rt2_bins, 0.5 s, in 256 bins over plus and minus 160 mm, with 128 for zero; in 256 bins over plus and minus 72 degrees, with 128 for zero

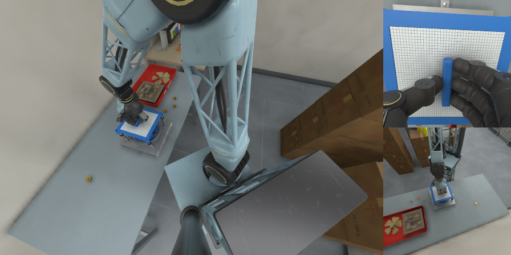R 485 276 195, 5 6 -100, 68 73 7, 8, tips 0 -17 175, 30 15 177, 0 15 178, -30 15 177. Camera 0 175 804, 44 -21 -87, -43 -90 0

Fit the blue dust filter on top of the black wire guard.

0 128 128 118 128 128 128 255 128 128 128 128 128 128 128 128 128 128 128 128
